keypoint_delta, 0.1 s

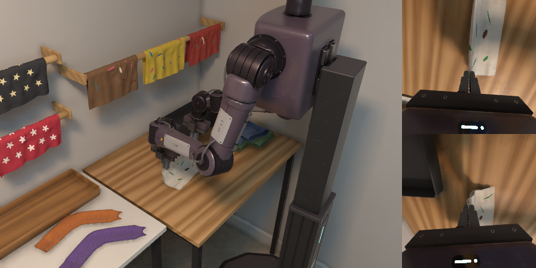R -11 943 1383, -16 99 -6, 85 10 -52, 2. L -117 943 1213, -2 99 16, 84 10 -53, 2. Base. Camera 1822, 1 54 84, 100 -3 0

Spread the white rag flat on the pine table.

R487513508508500495501499500 L487512507501500501508501496 B500500500
